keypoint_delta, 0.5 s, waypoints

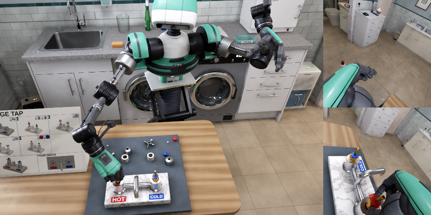R -179 795 560, 5 100 8, 74 2 -68, 11, tips 15 28 124, 15 62 125, 6 45 62, -10 43 55, -22 42 51. L 386 442 829, -50 63 -60, -84 -19 50, 96, tips 15 12 123, 21 -106 124, 4 -106 125, -13 -107 122, -28 -104 102. Base. Camera 923, -1 63 78, 100 1 0

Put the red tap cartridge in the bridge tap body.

R500512500509500493493500507t502522493i503479492m500500500r500500500l500500500 L500500500 B500500500
